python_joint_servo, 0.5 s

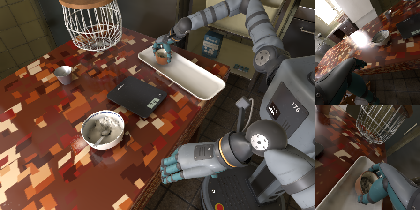R joints 25 111 -43 103 69 -51 71, 360 -543 805, 1 1 -100, 59 -80 0, 69, tips 16 4 126, 21 88 126, 4 88 125, -13 86 122, -26 84 110. L joints 116 52 -89 118 -93 76 -132, 429 110 942, 0 0 -100, -94 35 0, 96, tips 15 12 123, 21 -106 124, 4 -106 125, -13 -107 122, -28 -104 102. Torso joints 560. Camera 551 318 1443, -13 -65 -75, -98 19 0
right.servo_j([0.433, 1.930, -0.744, 1.794, 1.196, -0.898, 1.238])
right.gripper.move(0.069)
right.move_thumb(0.016, 0.004, 0.126)
right.move_index(0.021, 0.088, 0.126)
right.move_middle(0.004, 0.088, 0.125)
right.move_ring(-0.013, 0.086, 0.122)
right.move_little(-0.026, 0.084, 0.110)
left.servo_j([2.024, 0.910, -1.555, 2.052, -1.626, 1.323, -2.297])
left.gripper.move(0.096)
left.move_thumb(0.015, 0.012, 0.123)
left.move_index(0.021, -0.106, 0.124)
left.move_middle(0.004, -0.106, 0.125)
left.move_ring(-0.013, -0.107, 0.122)
left.move_little(-0.028, -0.104, 0.102)
torso.move(0.560)

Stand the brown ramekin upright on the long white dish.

right.servo_j([0.415, 1.905, -0.762, 1.795, 1.143, -0.892, 1.279])
right.gripper.move(0.054)
right.move_thumb(0.016, 0.014, 0.126)
right.move_index(0.021, 0.083, 0.126)
right.move_middle(0.004, 0.082, 0.124)
right.move_ring(-0.013, 0.084, 0.122)
right.move_little(-0.027, 0.087, 0.109)
left.servo_j([2.024, 0.910, -1.555, 2.052, -1.627, 1.323, -2.296])
